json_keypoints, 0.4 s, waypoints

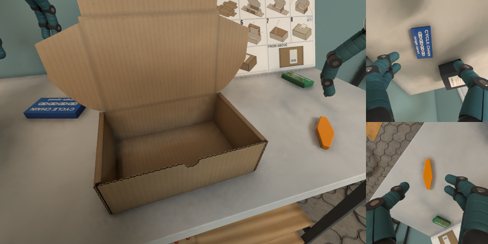R 415 -349 898, 1 -1 -100, 59 81 -1, 66, tips 0 -42 146, 12 41 147, -12 41 147. L 590 231 956, 3 14 -99, -95 30 1, 101, tips 0 60 146, 12 -58 147, -12 -58 147. Base. Head -8 39. Camera 193 -12 1045, 77 -11 -63, -14 -99 0
{"right": {"points": [413.9, -346.9, 1018.5, 389.5, -383.3, 898.8, 439.7, -314.0, 898.1], "thumb": [0.0, -42.0, 145.6], "index": [11.5, 40.8, 146.7], "middle": [-11.5, 40.7, 146.7]}, "left": {"points": [586.0, 214.6, 1074.7, 532.1, 249.4, 956.7, 647.2, 213.0, 955.1], "thumb": [0.0, 59.7, 145.7], "index": [11.5, -58.2, 147.0], "middle": [-11.5, -58.2, 146.8]}, "base": [0.0, 0.0, 0.000], "head": [-0.142, 0.679]}

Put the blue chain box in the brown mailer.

{"right": {"points": [415.4, -347.8, 1013.6, 391.0, -384.2, 894.0, 441.3, -314.7, 893.4], "thumb": [0.0, -40.2, 145.6], "index": [11.5, 39.5, 146.7], "middle": [-11.5, 39.4, 146.8]}, "left": {"points": [603.7, 212.5, 1010.0, 546.0, 238.1, 891.4, 665.7, 221.6, 891.1], "thumb": [0.0, 59.9, 145.6], "index": [11.5, -58.5, 147.0], "middle": [-11.5, -58.5, 146.7]}}
